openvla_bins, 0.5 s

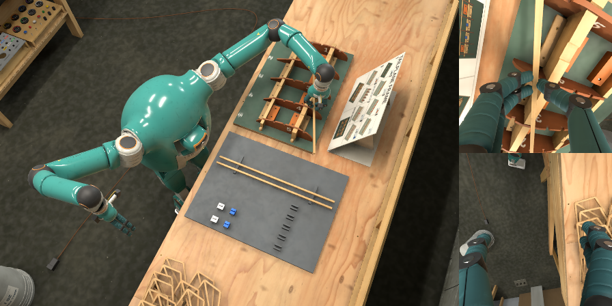R -409 243 1527, 11 46 88, 84 43 -33, 126, tips 0 -75 146, 12 74 147, -12 74 147. L 365 -204 1842, 0 43 90, -100 -8 3, 2, tips 0 9 145, 12 -10 147, -12 -10 147. Base. Camera 1681, -6 -45 -89

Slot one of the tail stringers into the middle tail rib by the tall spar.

128 128 128 128 128 128 255 128 128 128 128 128 128 128 128 128 153 83 152 132 149 180 0 128 128 128 128 128 128 128 128 128 128 128 128
